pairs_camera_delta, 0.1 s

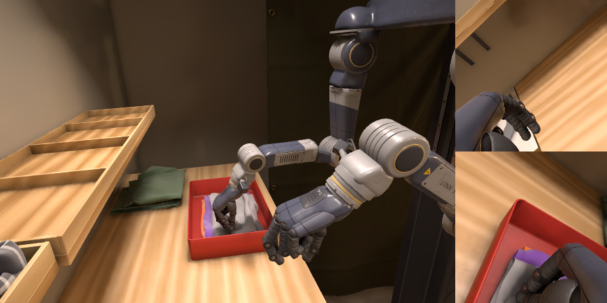R 10 235 884, 25 91 32, -96 20 19, 0, tips 14 43 125, 23 45 124, 6 52 126, -10 43 56, -22 42 51. L 113 178 485, -4 94 35, 100 4 2, 32, tips 15 -23 124, 24 -70 125, 6 -70 125, -10 -41 66, -21 -39 59. Base. Camera 596, -6 -93 -35

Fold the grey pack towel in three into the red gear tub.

R: position x=+1 y=-5 z=-2 rotation rx=+0.4 ry=-0.9 rz=+2.2 thumb thumb_x=+8 thumb_y=+46 thumb_z=-28 index index_x=-8 index_y=-18 index_z=-11 middle middle_x=-3 middle_y=-24 middle_z=-16 ring ring_x=+0 ring_y=+0 ring_z=+0 little little_x=+1 little_y=-1 little_z=+1 | L: position x=+0 y=+0 z=+0 grip=+1 thumb thumb_x=+0 thumb_y=+1 thumb_z=+0 middle middle_x=+0 middle_y=+1 middle_z=+0 ring ring_x=+0 ring_y=+0 ring_z=+0 little little_x=+0 little_y=+0 little_z=+0
